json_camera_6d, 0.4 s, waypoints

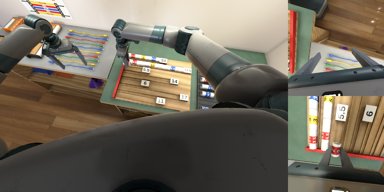R -122 -240 805, 0 37 93, -19 91 -37, 32. L -445 -198 712, 0 38 93, -98 19 -8, 128. Base. Head -12 68. Camera 1533, 0 -38 -93
{"right": {"position": [-0.122, -0.240, 0.805], "rotation": [0.981, 0.182, -0.071, -0.195, 0.910, -0.366], "gripper": 0.032}, "left": {"position": [-0.445, -0.198, 0.712], "rotation": [0.209, 0.905, -0.371, -0.978, 0.193, -0.079], "gripper": 0.128}, "base": [0.000, 0.000, 0.000], "head": [-0.210, 1.179]}

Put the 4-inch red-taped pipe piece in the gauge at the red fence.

{"right": {"position": [-0.121, -0.241, 0.806], "rotation": [0.981, 0.181, -0.072, -0.195, 0.910, -0.366], "gripper": 0.022}, "left": {"position": [-0.445, -0.198, 0.713], "rotation": [0.209, 0.905, -0.371, -0.978, 0.193, -0.080], "gripper": 0.128}, "base": [0.000, 0.000, 0.000], "head": [-0.207, 1.179]}
